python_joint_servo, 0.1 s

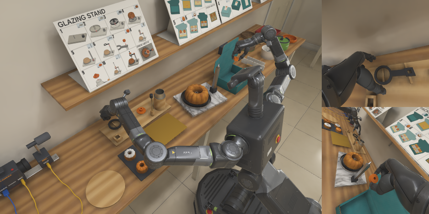R joints 132 87 -61 104 122 -91 -8, 390 -370 279, 19 17 -97, 72 64 26, 14, tips 15 27 124, 15 66 125, 6 45 63, -11 43 56, -22 41 51. L joints 114 50 -83 65 78 -67 37, 719 380 94, 6 -20 -98, -96 -29 0, 96, tips 15 10 123, 24 -104 125, 6 -104 125, -10 -40 66, -21 -39 60. Torso joints 116. Base. Camera -46 829 987, 48 -54 -69, -75 -67 0
right.servo_j([2.304, 1.517, -1.068, 1.817, 2.126, -1.581, -0.147])
right.gripper.move(0.014)
right.move_thumb(0.015, 0.027, 0.124)
right.move_index(0.015, 0.066, 0.125)
right.move_middle(0.006, 0.045, 0.063)
right.move_ring(-0.011, 0.043, 0.056)
right.move_little(-0.022, 0.041, 0.051)
left.servo_j([1.990, 0.871, -1.447, 1.131, 1.363, -1.165, 0.640])
left.gripper.move(0.096)
left.move_thumb(0.015, 0.010, 0.123)
left.move_index(0.024, -0.104, 0.125)
left.move_middle(0.006, -0.104, 0.125)
left.move_ring(-0.010, -0.040, 0.066)
left.move_little(-0.021, -0.039, 0.060)
torso.move(0.116)
base.move(0.000, 0.000, 0.000)

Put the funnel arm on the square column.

right.gripper.move(0.000)
right.move_thumb(0.017, 0.051, 0.115)
right.move_index(0.019, 0.041, 0.116)
right.move_middle(0.006, 0.045, 0.062)
right.move_ring(-0.011, 0.043, 0.055)
right.move_little(-0.021, 0.041, 0.051)
left.servo_j([1.980, 0.863, -1.449, 1.100, 1.354, -1.154, 0.624])
left.move_little(-0.021, -0.039, 0.059)
